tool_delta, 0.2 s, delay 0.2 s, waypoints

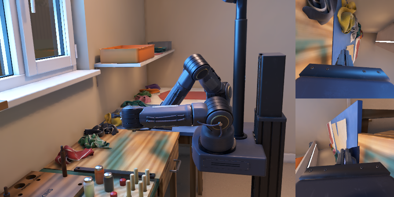R 113 501 1588, 23 40 89, -10 92 -39, 4. L -112 501 1642, 2 40 92, 9 -91 40, 3. Base. Camera 1353, -1 23 97, 100 4 0

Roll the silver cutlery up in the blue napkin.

R499498498512500500501 L500502498489500498501 B500500500
